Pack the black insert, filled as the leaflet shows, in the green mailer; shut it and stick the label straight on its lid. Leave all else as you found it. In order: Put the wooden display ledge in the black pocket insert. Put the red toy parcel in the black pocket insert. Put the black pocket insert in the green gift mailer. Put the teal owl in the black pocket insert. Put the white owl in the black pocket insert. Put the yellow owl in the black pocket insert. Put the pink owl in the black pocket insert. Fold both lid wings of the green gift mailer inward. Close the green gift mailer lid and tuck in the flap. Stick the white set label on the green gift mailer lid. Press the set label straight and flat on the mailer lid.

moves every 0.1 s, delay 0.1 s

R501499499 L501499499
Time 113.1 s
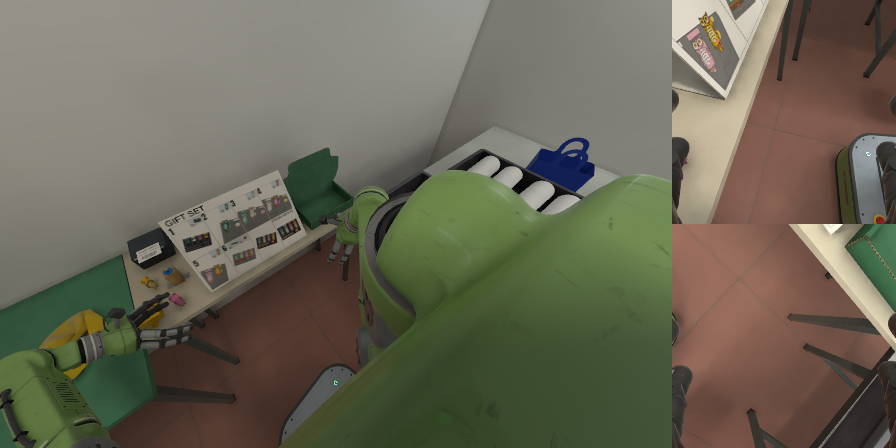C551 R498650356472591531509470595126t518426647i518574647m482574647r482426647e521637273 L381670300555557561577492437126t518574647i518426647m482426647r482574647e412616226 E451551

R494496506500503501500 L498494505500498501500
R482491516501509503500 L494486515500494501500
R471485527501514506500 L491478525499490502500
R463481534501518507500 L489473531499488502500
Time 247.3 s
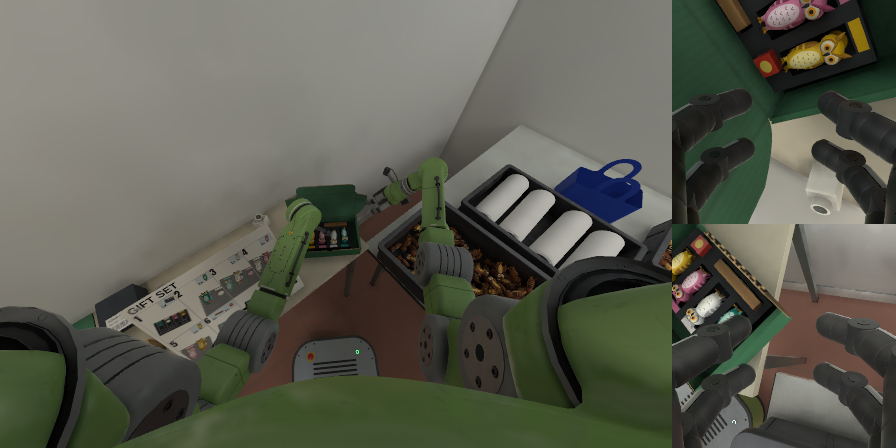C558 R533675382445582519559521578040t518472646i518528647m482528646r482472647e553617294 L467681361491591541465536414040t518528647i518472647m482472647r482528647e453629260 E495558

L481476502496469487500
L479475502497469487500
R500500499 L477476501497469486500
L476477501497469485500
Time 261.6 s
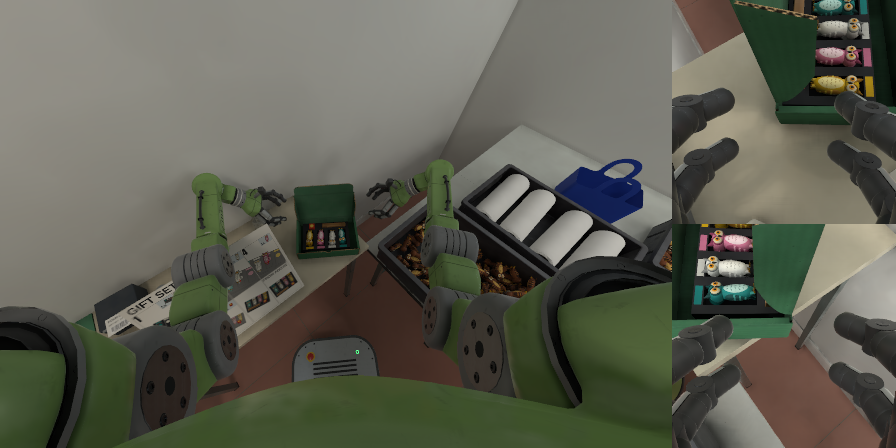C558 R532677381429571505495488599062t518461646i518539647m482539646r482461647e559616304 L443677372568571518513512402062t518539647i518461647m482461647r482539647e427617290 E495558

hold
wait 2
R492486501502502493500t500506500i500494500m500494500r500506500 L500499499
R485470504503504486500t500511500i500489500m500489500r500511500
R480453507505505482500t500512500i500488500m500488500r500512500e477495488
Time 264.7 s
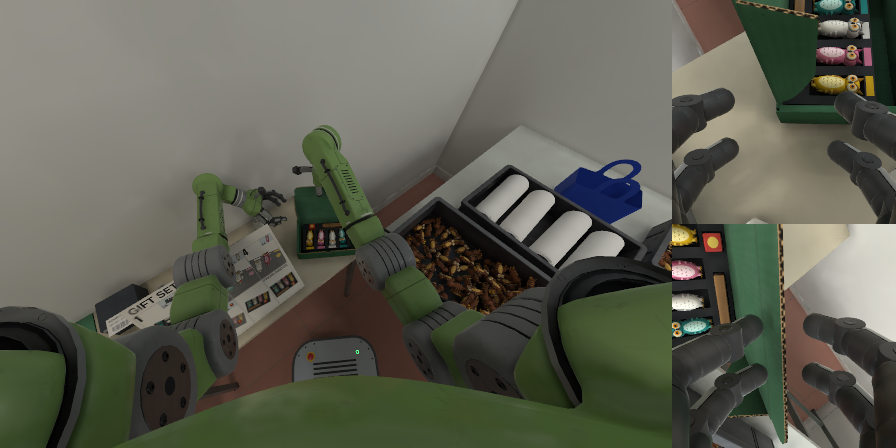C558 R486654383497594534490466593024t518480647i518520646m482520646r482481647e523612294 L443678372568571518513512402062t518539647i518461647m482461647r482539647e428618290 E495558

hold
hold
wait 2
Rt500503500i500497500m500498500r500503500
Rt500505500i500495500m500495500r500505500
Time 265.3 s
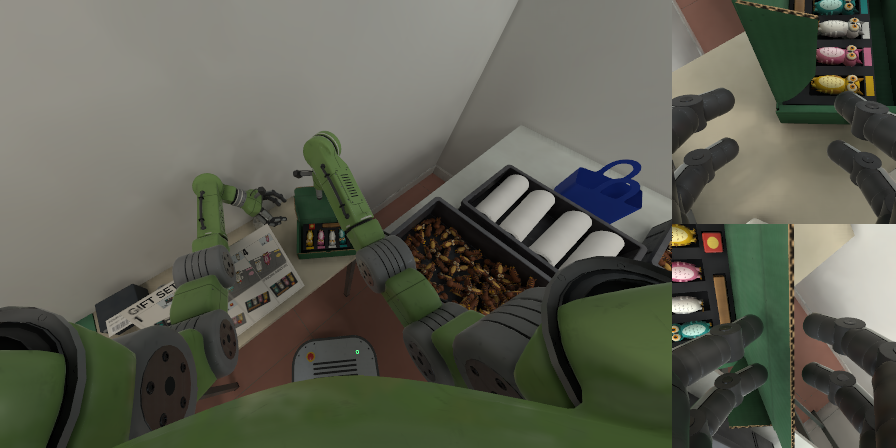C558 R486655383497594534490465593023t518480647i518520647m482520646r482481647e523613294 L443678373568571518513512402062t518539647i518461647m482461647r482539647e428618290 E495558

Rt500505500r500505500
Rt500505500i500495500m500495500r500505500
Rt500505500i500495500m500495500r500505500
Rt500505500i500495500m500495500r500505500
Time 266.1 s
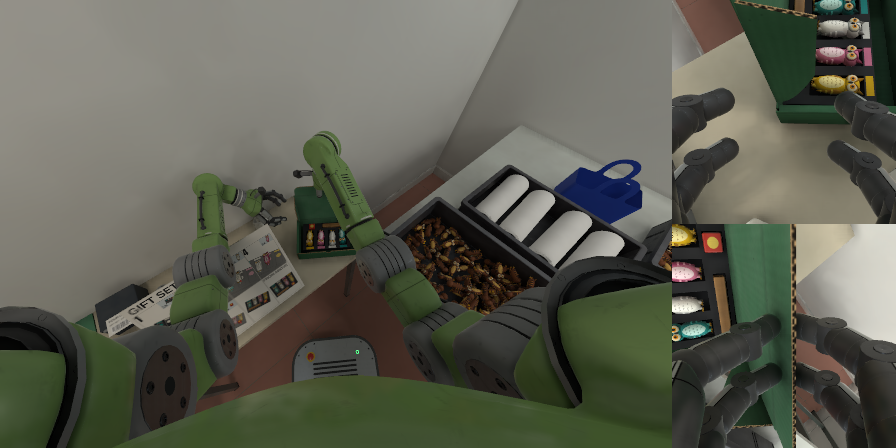C558 R486655383497594534490465593002t518492648i518510647m482510647r482492648e523613294 L443678373568571518513512402062t518539647i518461647m482461647r482539647e428618290 E495558

Rt500505497i500492496m500492496r500508496
Rt500510494i500485492m500485492r500514492
Rt500514493i500479489m500480489r500519489
Ri500481490
hold
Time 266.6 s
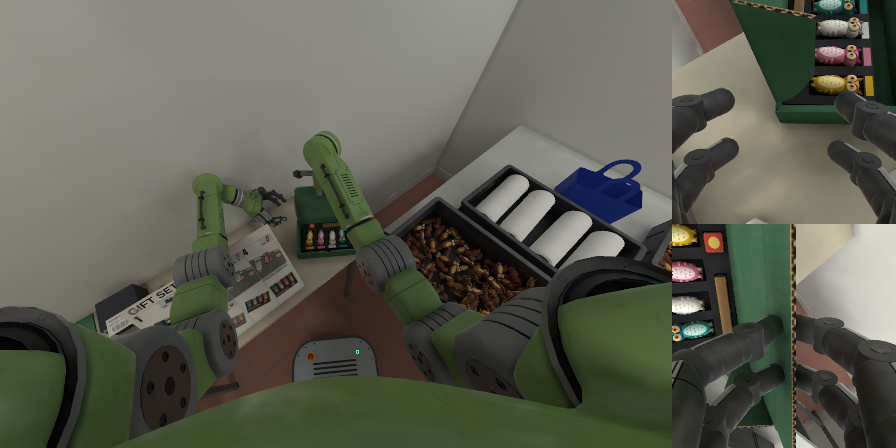C558 R486655382497594534490466593000t518494646i518508646m482508646r482493646e523613294 L443678372568571518513512402062t518539647i518461647m482461647r482539647e428618290 E495558

Rm500482491
hold
hold
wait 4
R502502490513500501500
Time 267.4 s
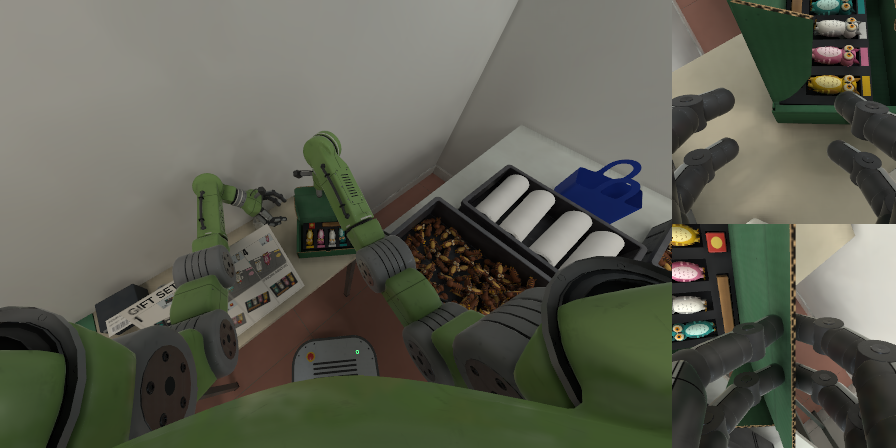C558 R486655383497594534490466593000t518494646i518508646m482508646r482493646e523613294 L443678372568571518513512402062t518539647i518461647m482461647r482539647e428618290 E495558

R503505482527500503500
R504509477534501503500e525552434 Le499498502
R504513479535501503500
R504517484535500502500
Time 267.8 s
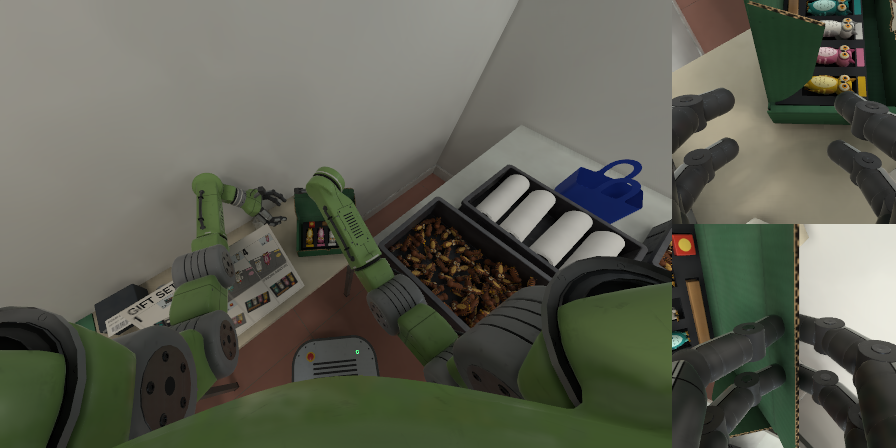C558 R486656377493571570494430571000t518494646i518509646m482509646r482494645e532630271 L443676373568571518513512402062t518539647i518461647m482461647r482539647e428617291 E495558

R504520490534500502500
R503523494532500502500t500510495r500516492
R503526495530500502500
R503527497528500501500
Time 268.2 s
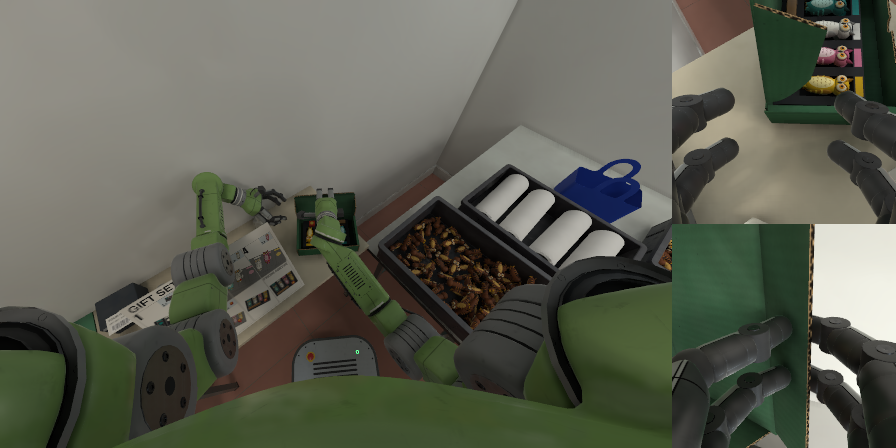C558 R487659375492532594498405532000t518499643i518513647m482513648r482498643e541640257 L443676374568571518513512402062t518539647i518461647m482461647r482539647e428617292 E495558

R503527499525499501500
R503527500524499501500
R503528503524500502500
R502527505524500502500
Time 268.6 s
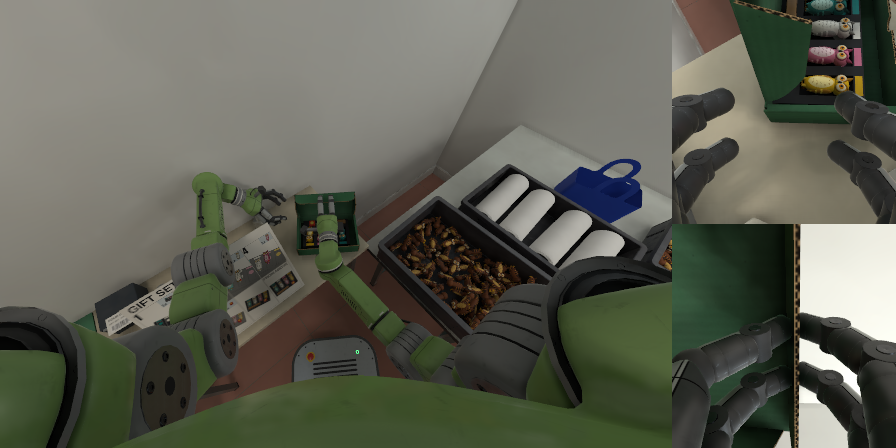C558 R487666376492496600500400496000t518498644i518512647m482512647r482498644e540647257 L443676373568571518513512402062t518539647i518461647m482461647r482539647e428617292 E495558

R501521504518499501500t500508496r500513493
R500514500508498500500
R501509498501499500500t500509495i500478490m500478490r500515491
hold
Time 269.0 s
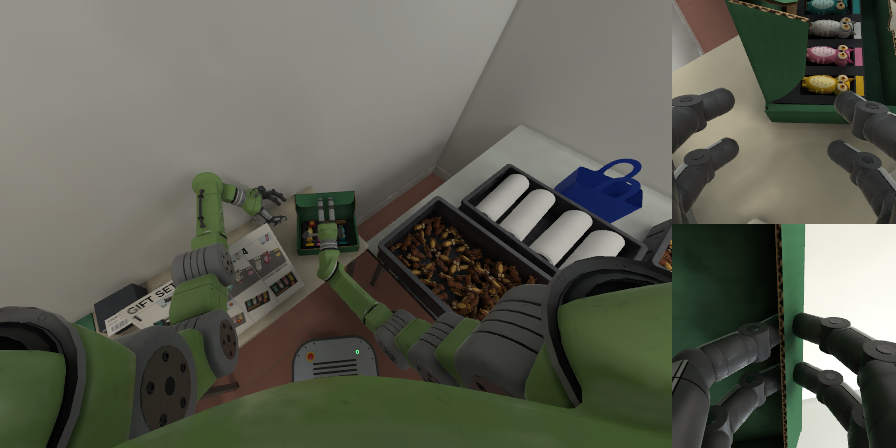C558 R486668377490478597502403478000t518497645i518512647m482512647r482497645e535647263 L443677373568571518513512402062t518539647i518461647m482461647r482539647e427617291 E495558

hold
hold
hold
Ri500480491m500480491
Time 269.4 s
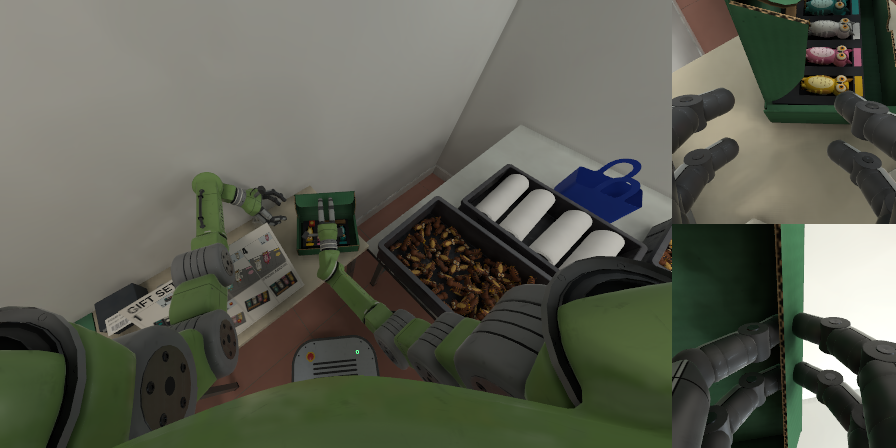C558 R486668377491478597502403478000t518497645i518512647m482512647r482497645e535647263 L443676373568571518513512402062t518539647i518461647m482461647r482539647e427617292 E495558

Rt500505497i500490496m500490496r500507496
Rt500499500i500499500m500499500r500499500
Ri500501500m500501500
Rt500498500i500500499m500500499r500498500
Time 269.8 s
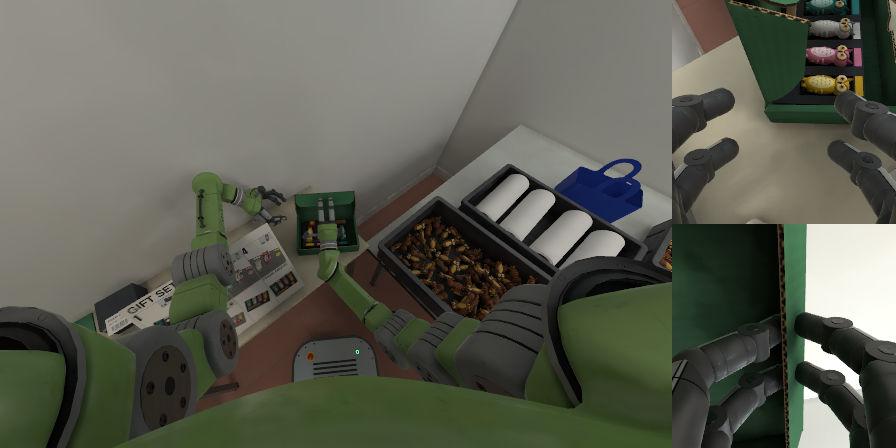C558 R486669377491478597502402478003t518497645i518516648m482516648r482497645e535647263 L443677373568571518513512402062t518539647i518461647m482461647r482539647e428617291 E495558

Rt500497500i500499499m500499499r500497500
Rt500496500i500499498m500499498r500496500
Rt500489501i500503498m500503498r500488501
Rt500486501i500506497m500505497r500486501
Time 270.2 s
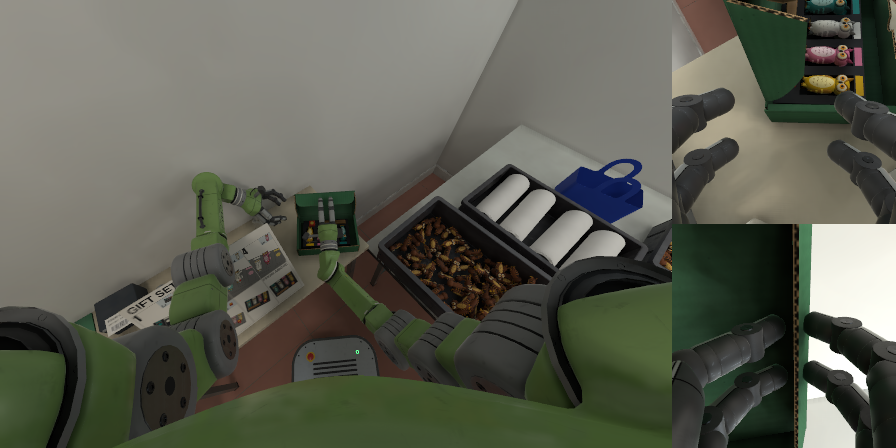C558 R486670376490479597502402479014t518491645i518521648m482521648r482492645e535647262 L443677373568571518513512402062t518539647i518461647m482461647r482539647e428617291 E495558

Rm500504497r500488501
Rt500494501r500492501
hold
Ri500497499m500496499
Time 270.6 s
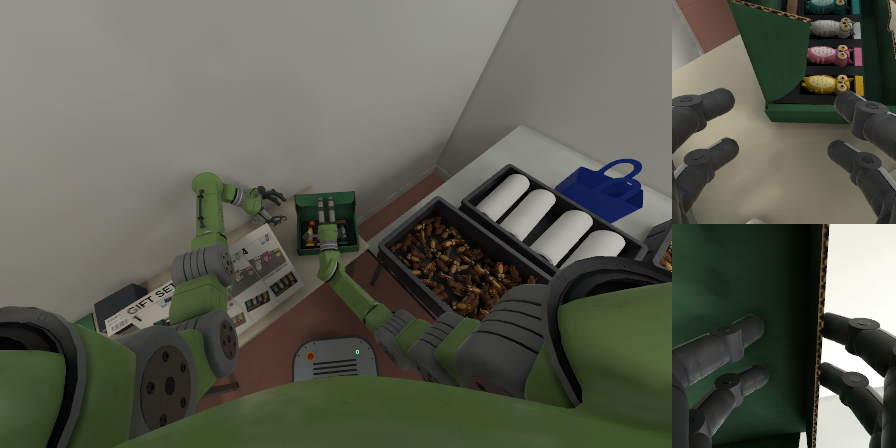C558 R486670376490479597502402479032t518480646i518528646m482528646r482480646e535647262 L443677373568571518513512402062t518539647i518461647m482461647r482539647e428617291 E495558

Rt500499500i500495499
Ri500494499m500494500
Ri500494499m500493500
Ri500493499m500492500
Ri500493499
Ri500492499m500492499
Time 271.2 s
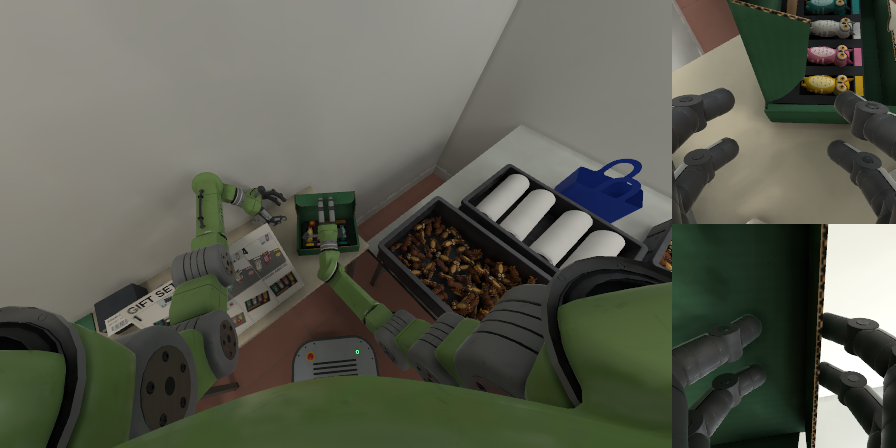C558 R486670376490479597502402479031t518479647i518526646m482526647r482479646e535647262 L443676373568571518513512402062t518539647i518461647m482461647r482539647e428617291 E495558

Ri500493500
Ri500493500m500493499
Rm500493498
Ri500493499m500493499
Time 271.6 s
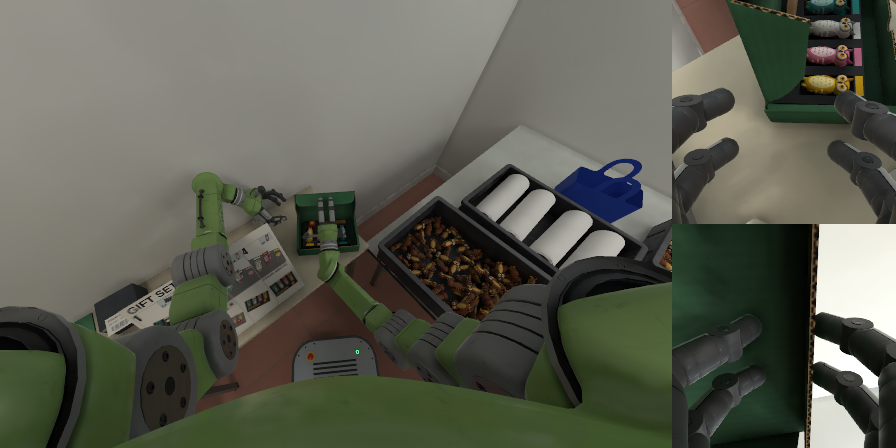C558 R486670376490479597502402479029t518479647i518524647m482524647r482479646e535647262 L443677373568571518513512402062t518539647i518461647m482461647r482539647e428617291 E495558

hold
hold
Ri500494498m500494498
Rm500494498
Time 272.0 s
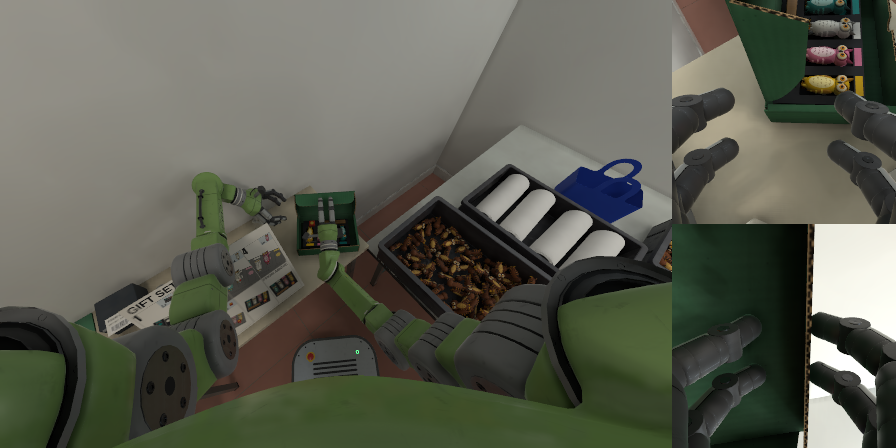C558 R486670376490479597502402479028t518479647i518523647m482523647r482479646e535647262 L443677373568571518513512402062t518539647i518461647m482461647r482539647e428617291 E495558

R502501496496500499500
R503495489487501499500i500495498
R504487481479501498500
R503478478477500498500i500497499
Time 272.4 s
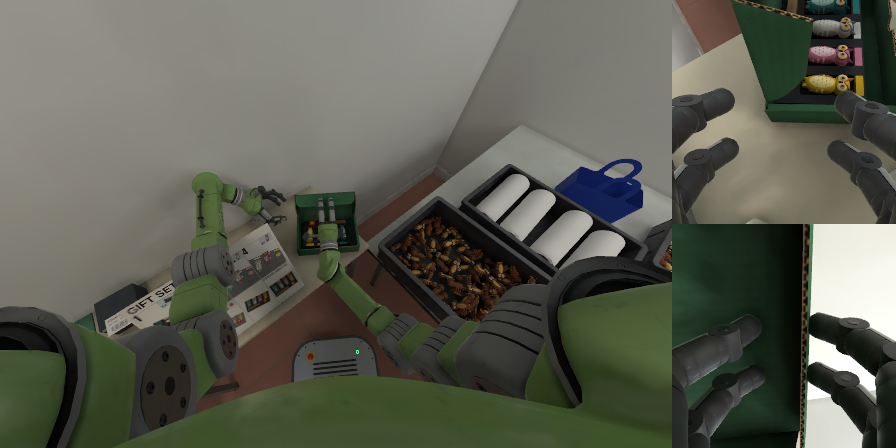C558 R487668374491490599501400490026t518479647i518521646m482521646r482479646e541647254 L443677373568571517513512402062t518539647i518461647m482461647r482539647e428617291 E495558

R502473479478499498500m500497499
R501472485477499499500i500502500m500501500
R500474493474500498500i500503501m500503501
R499476500472500497500i500502501
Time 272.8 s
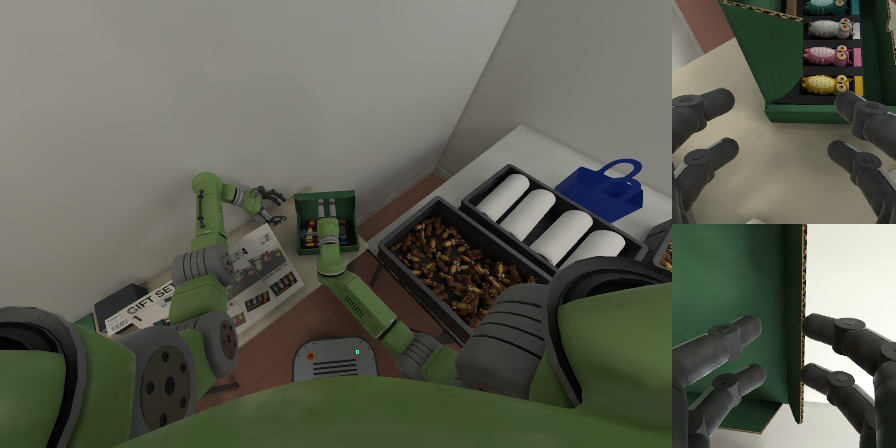C558 R488659367491523597498403523025t518479647i518520645m482519645r482479646e545643250 L443676373568571518513512402062t518539647i518461647m482461647r482539647e427617291 E495558

R498478504469499497500i500500501m500501501
R498479508467499497500
R498482512466500497500
R499486515466500497500
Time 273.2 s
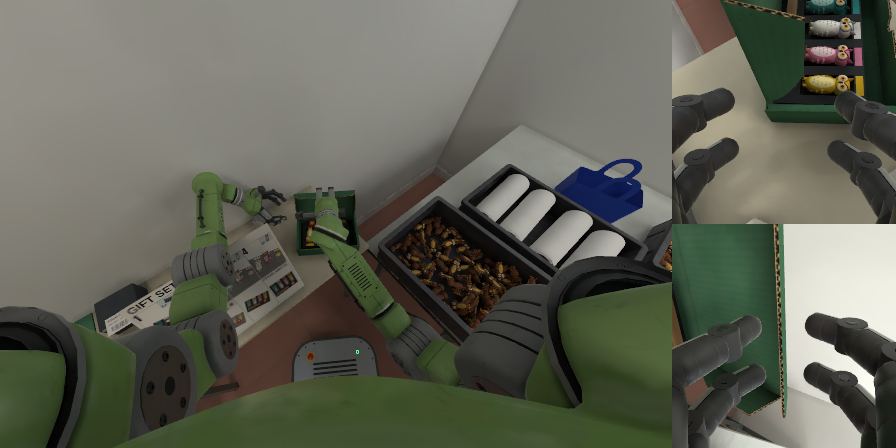C558 R487651368492562578494422562026t518479647i518521647m482521647r482479646e535634264 L443677373568571518513512402062t518539647i518461647m482461647r482539647e428617291 E495558

R500490519466500497500
R500493522466500497500
R500496524467500497500
R499499524468500497500
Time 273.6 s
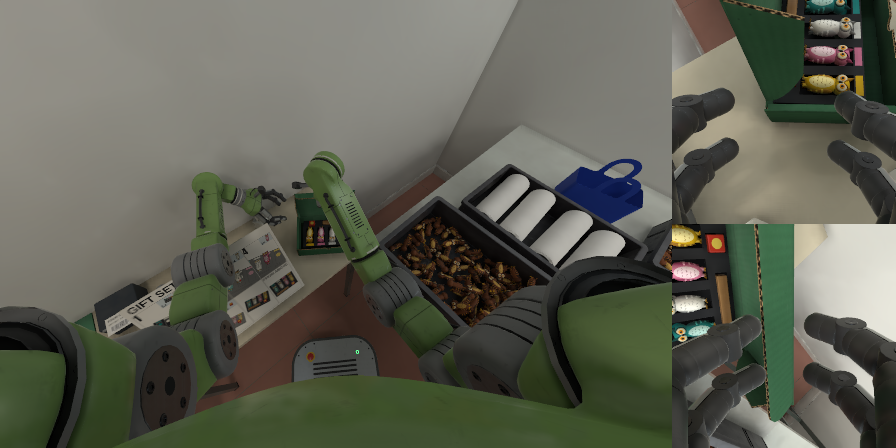C558 R486649376496591541490459591026t518479647i518521647m482521647r482479646e523616291 L443677373568571518513512402062t518539647i518461647m482461647r482539647e428617291 E495558

R499503522473501498500
R500506520478501499500
R501506516484500499500
R501502508491500500500
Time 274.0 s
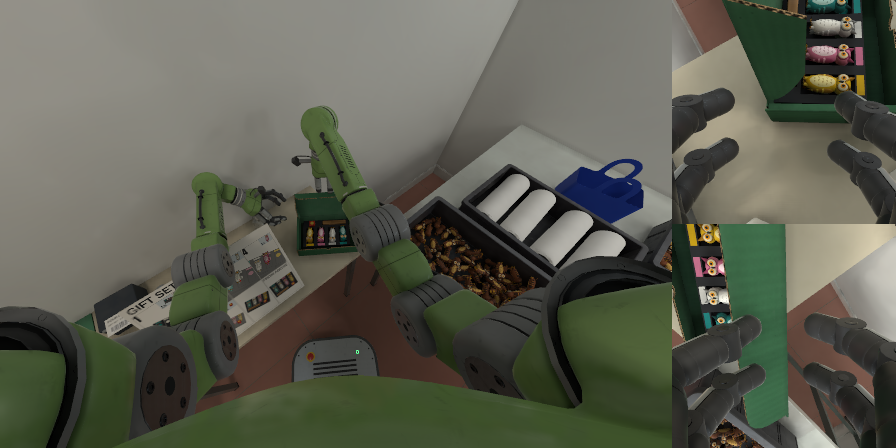C558 R486651384500600505490495599026t518479647i518521647m482521647r482479646e517595312 L443677372568571518513512402062t518539647i518461647m482461647r482539647e428617290 E495558

R501501501
hold
hold
hold
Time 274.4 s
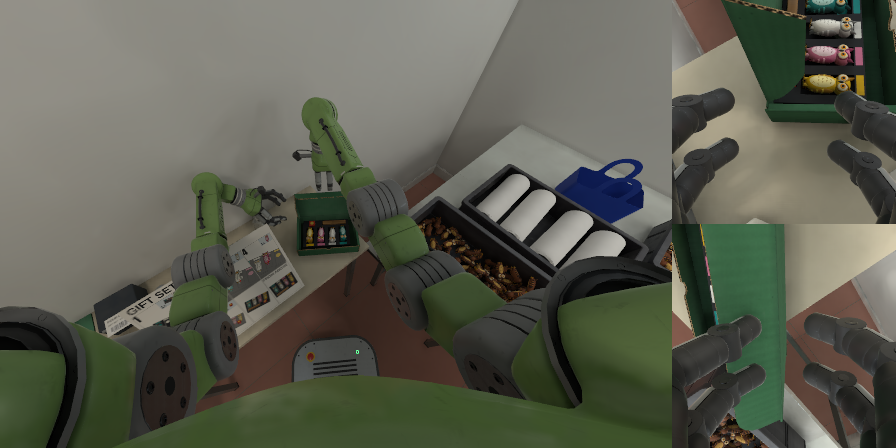C558 R485651385500600499490500600026t518479647i518521647m482521647r482479646e517593314 L443677372568571518513512402062t518539647i518461647m482461647r482539647e428617290 E495558

hold
hold
R501500499
hold
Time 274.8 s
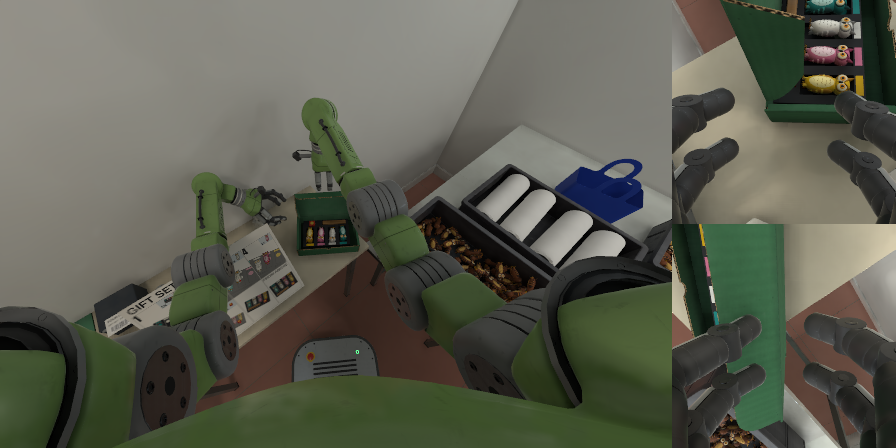C558 R485652385500600500490500600026t518479647i518521647m482521647r482479646e517593314 L443677372568571518513512402062t518539647i518461647m482461647r482539647e428617290 E495558

hold
hold
R502510498 Le499493504
R503520496
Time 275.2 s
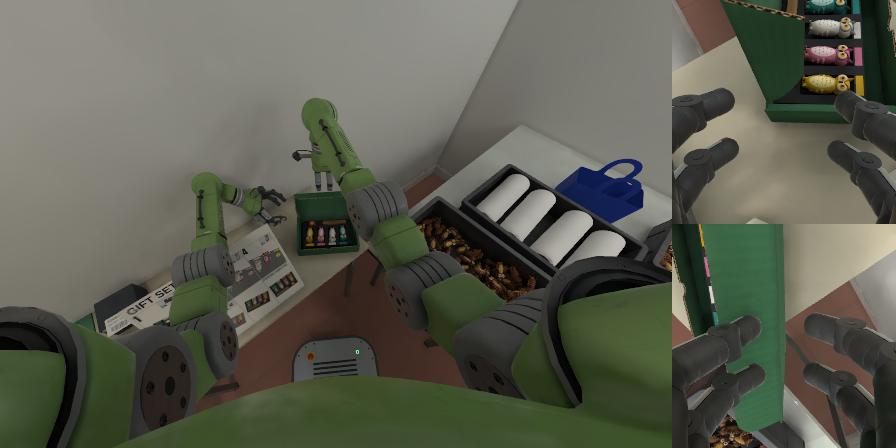C558 R485653386500600500490500600026t518479647i518521647m482521647r482479646e517594315 L443677372568571518513512402062t518539647i518461647m482461647r482539647e428617290 E495558

R504522489
R504518482
R503517479
R503520478
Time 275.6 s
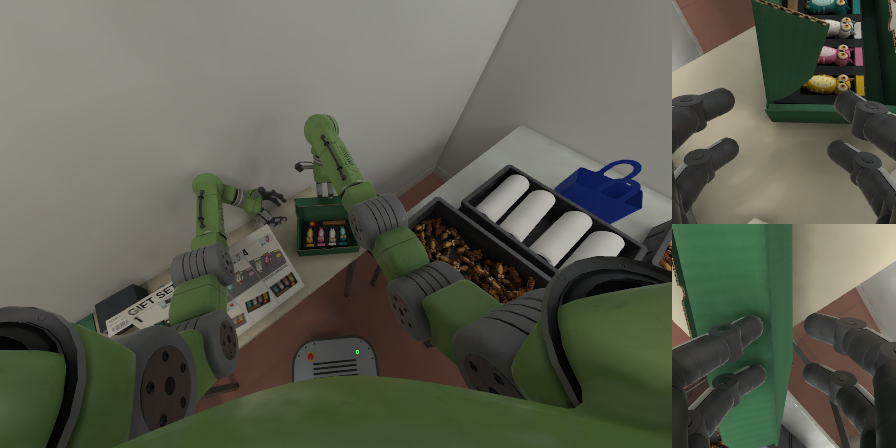C558 R486661380500600500490500600025t518480646i518521647m482521647r482479646e519601309 L443678372568571518513512402062t518539647i518461647m482461647r482539647e428616291 E495558

R503522478t500499501
R503523480r500498502
R503519488r500498503
R502512496
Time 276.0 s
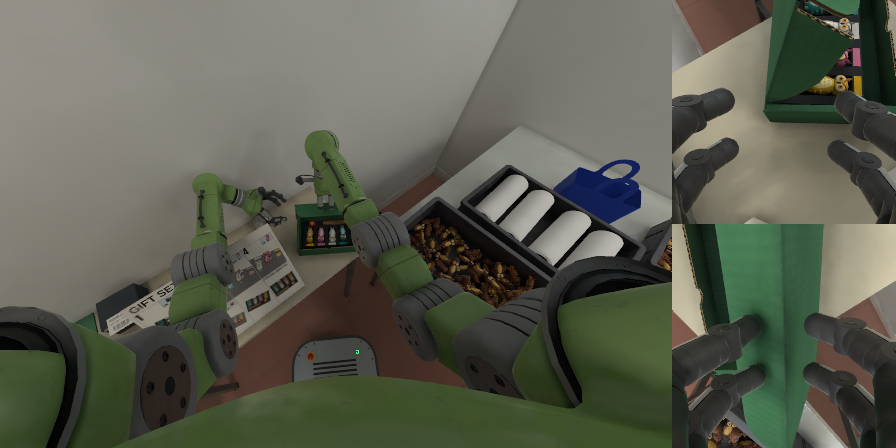C558 R487668374500600500490500600026t518479647i518521647m482521647r482478646e520608305 L443677373568571518513512402062t518539647i518461647m482461647r482539647e428616292 E495558

hold
Rr500501501
hold
R502502496501500500500i500497500m500497500r500501500
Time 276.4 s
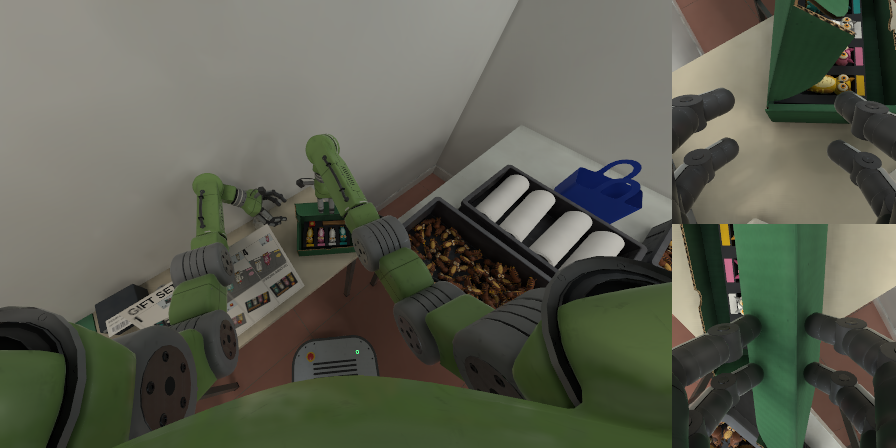C558 R487668373500600500490500600026t518479647i518521647m482521647r482478647e520608303 L443678372568571518513512402062t518539647i518461647m482461647r482539647e428616291 E495558

R502507488503500500500t500507498i500491497m500491497r500511497
R503513479507500500500r500511496
R503518473514500501500
R504520471520500502500
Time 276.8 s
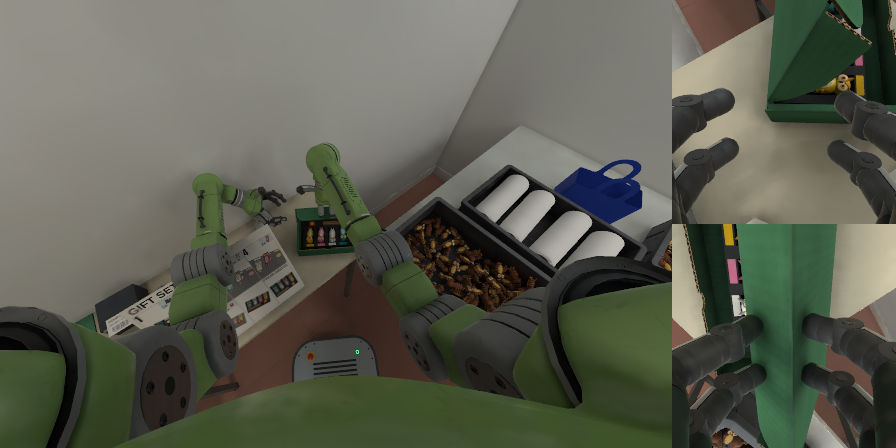C558 R488672367499599511490489599021t518480646i518518645m482518645r482481646e524617291 L443678372569571517513512402062t518539647i518461647m482461647r482539647e428616291 E495558

R504522471523500502500i500495499m500495499r500507498
R503524474523500502500
R503525478522500502500
R503526481521500502500
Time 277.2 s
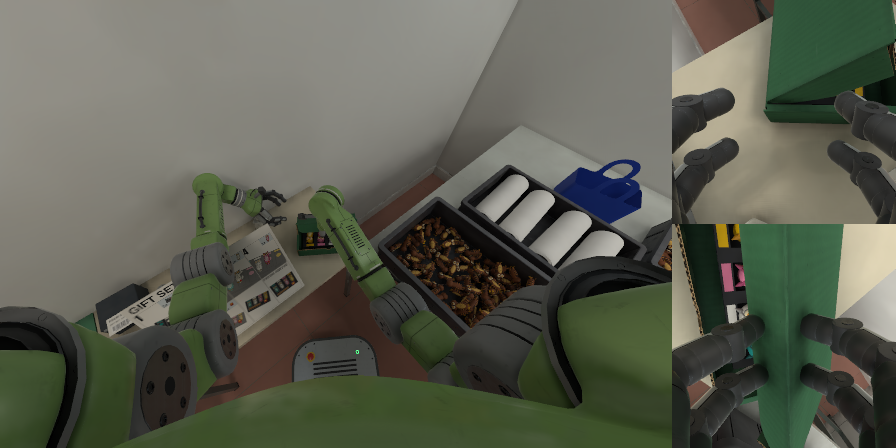C558 R488680358496591542491458590020t518481646i518518645m482518645r482481646e533632268 L443677373568571518513512402062t518539647i518461647m482461647r482539647e427616292 E495558

R503523485516500501500
R502520489511500501500
R501517492508500501500
R501517493507500500500
